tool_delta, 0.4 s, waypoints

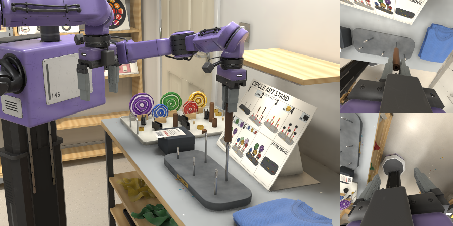R -188 306 1158, 0 100 0, -60 0 -80, 94. L 181 390 1294, 0 100 0, 37 0 -93, 21. Base. Camera 665, 0 30 95, 100 0 0

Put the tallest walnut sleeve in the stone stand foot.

R500500500 L500500576500500500492
